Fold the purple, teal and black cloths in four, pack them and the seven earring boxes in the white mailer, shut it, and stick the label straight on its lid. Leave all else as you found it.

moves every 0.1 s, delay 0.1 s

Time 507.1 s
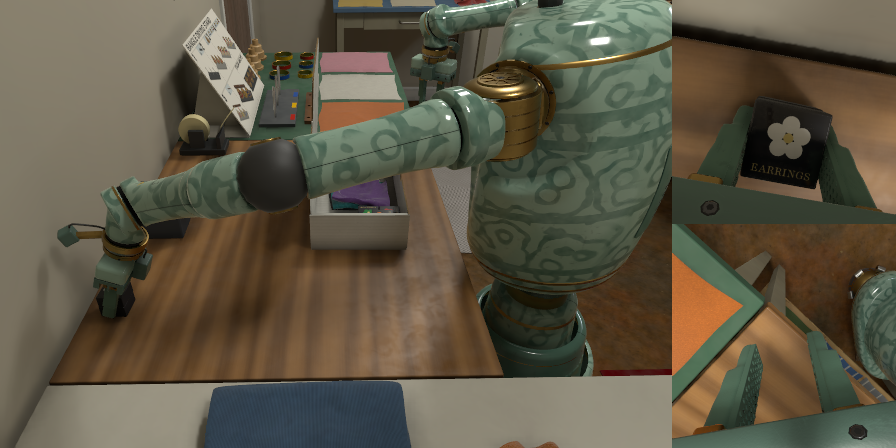C535 R565637587500600500584500446035e637574593 L402659420466594501504500600045e481580391

L510485499
L513486498
L509492498
hold
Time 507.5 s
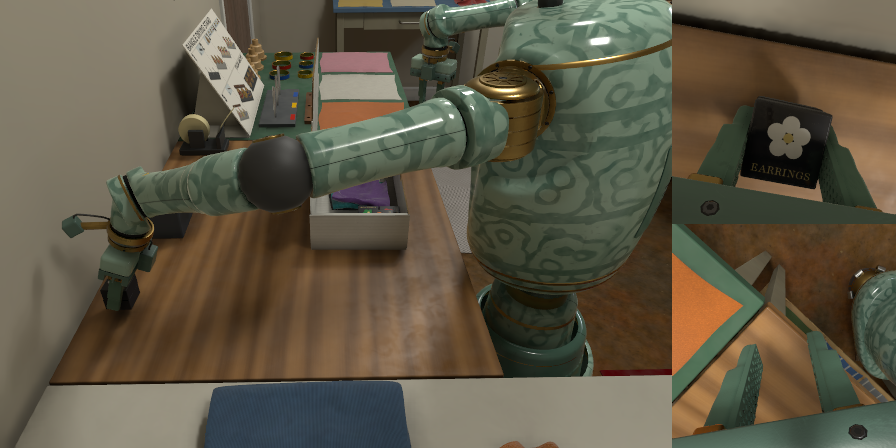C535 R565637587500600500584500446035e637574593 L406654419466594501504500600044e483576385

hold
L505477506500502500500
L511456511500505500500
L516455517500508500500
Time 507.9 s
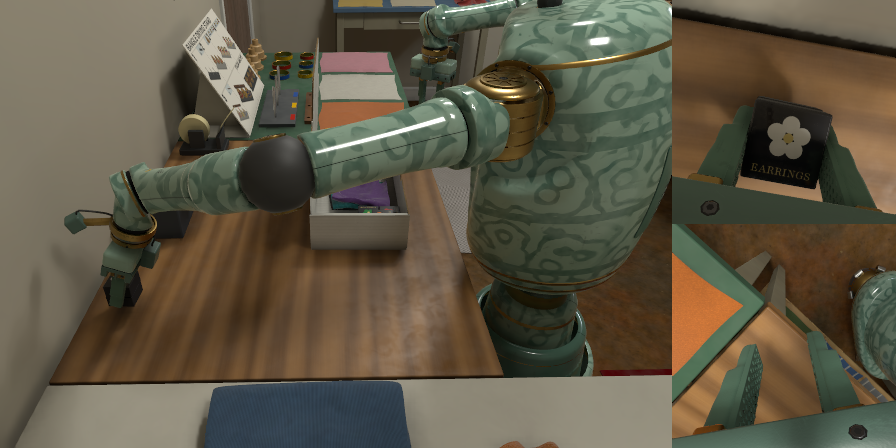C535 R565637587500600500584500446035e637574593 L408650420466594502506500600044e484574383

L520466523500510500500
L525478530500513499500e504488494
L529486535500516499500
L531493537501517499500
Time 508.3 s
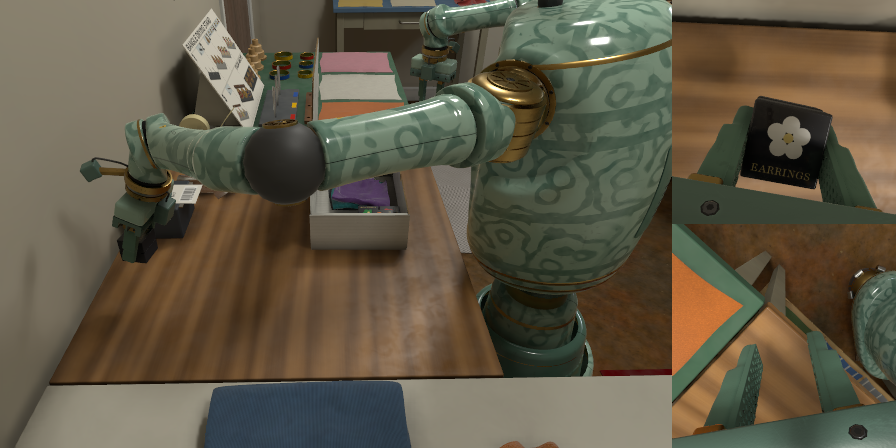C535 R565637587500600500584500446035e637574593 L416635430466594507521500598044e487567378

L531498535501517500500
L527500531500515500500
L523500526500512499500
L518499520500509499500
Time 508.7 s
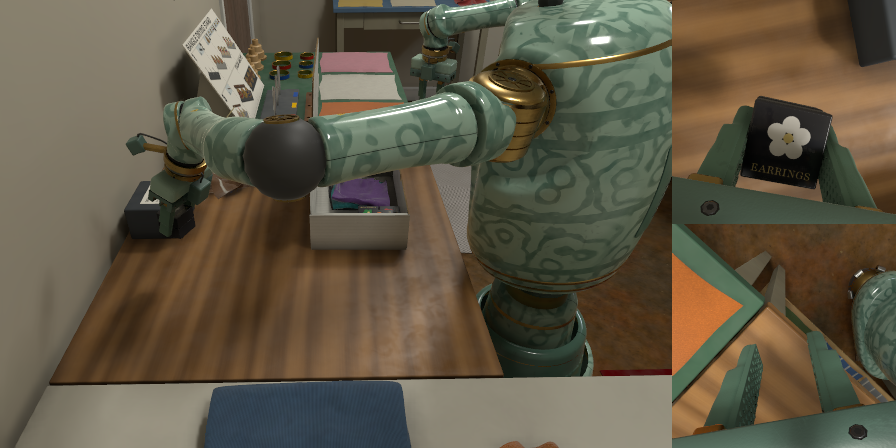C535 R565637587500600500584500446035e637574593 L429633445469594515544500590044e486567378

L512499513500506500500
L506500507
L502500502501501500500
hold
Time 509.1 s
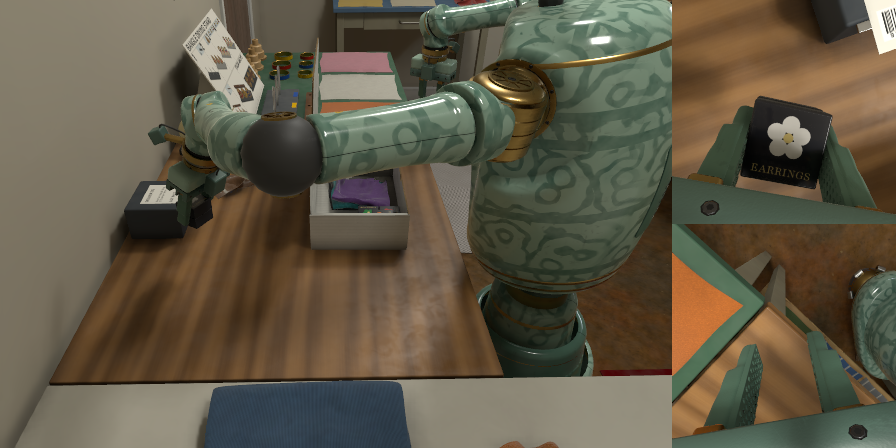C535 R565637587500600500584500446035e637574593 L435633451470594518552501585044e486567380

hold
hold
B498496506
B494489516
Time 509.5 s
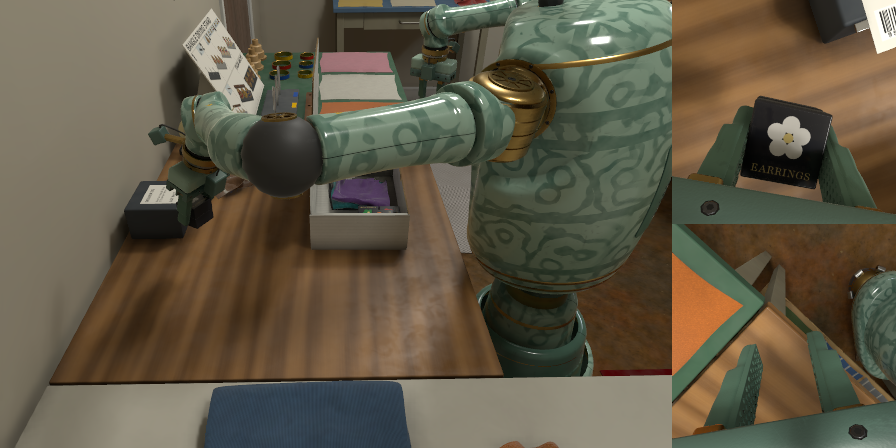C535 R565637587500600500584500446035e637574593 L435633451471594518553500585044e486567379

B491481528
B488474538
B485468546
B482462553
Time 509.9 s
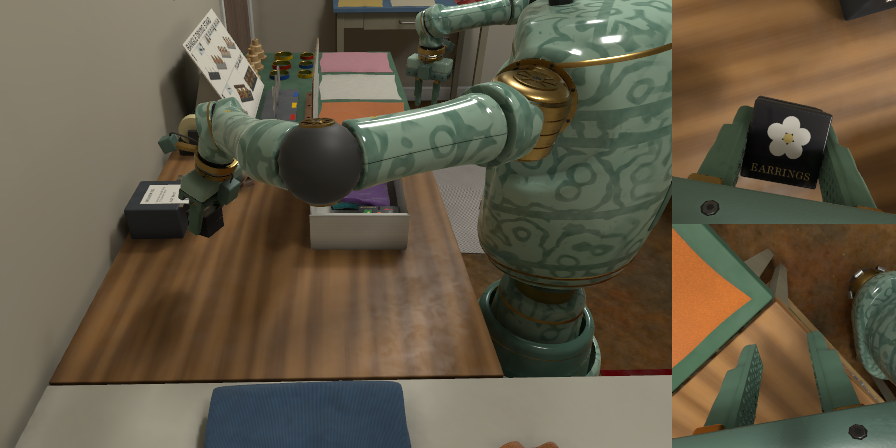C535 R562637588500600500588500453035e633574600 L442633442469594516546500589044e499567375

B481458559
L502498501 B480456562
B479455565
B480456564
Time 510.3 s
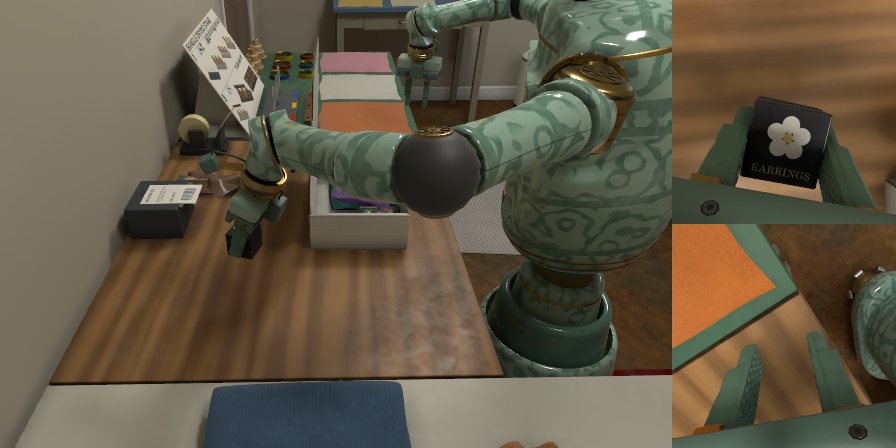C535 R555637590500600500595500469035e623574614 L463633425467594510529500596044e531567369

B481457561
B482461556
B484465549
B487471541
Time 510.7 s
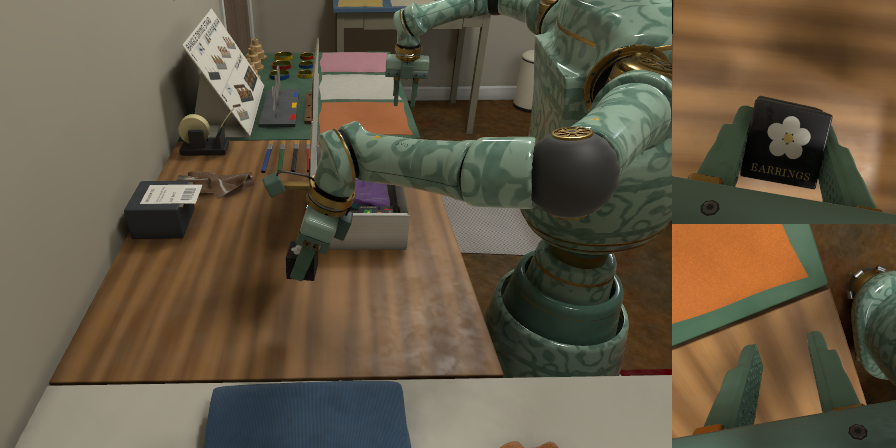C535 R548637590500600500599500487035e610574626 L488633411465594504511500599044e565567368

B490478532
B493486521
B497494509
hold
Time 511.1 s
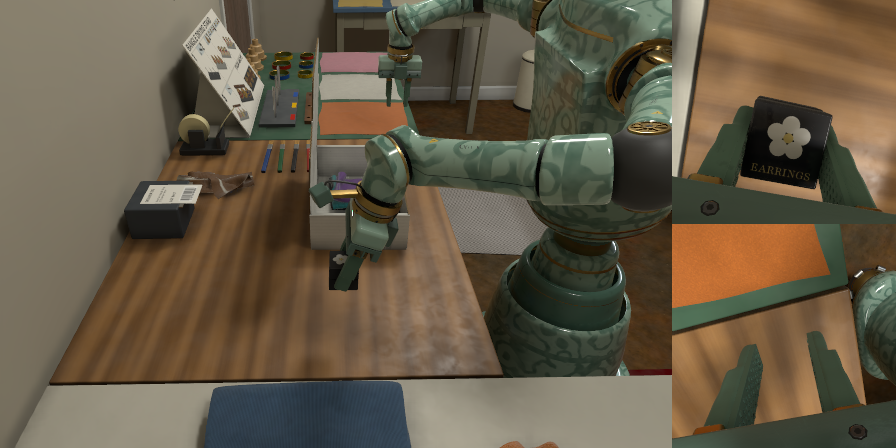C535 R544637590500600500600500498035e602574632 L502633406465594500501500600044e583567371

L500500499500500499500
hold
hold
hold
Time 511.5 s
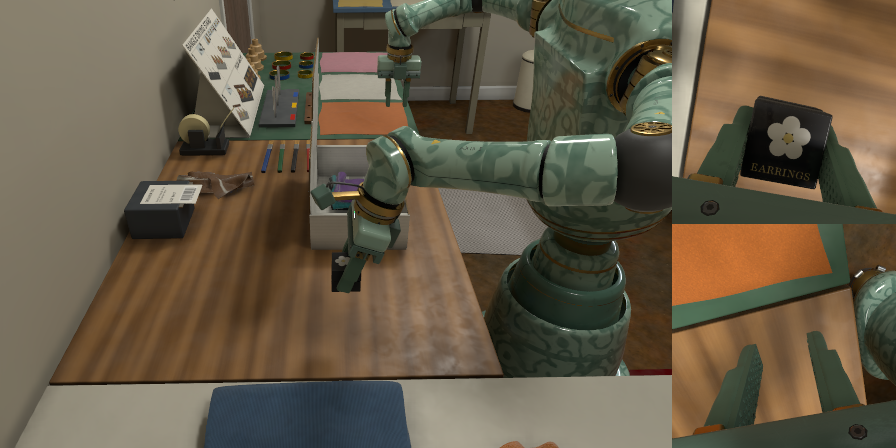C535 R543637590500600500600500498035e601574632 L503633405466594500501500600044e584567371

L500500500
hold
hold
L506499517
L510499535
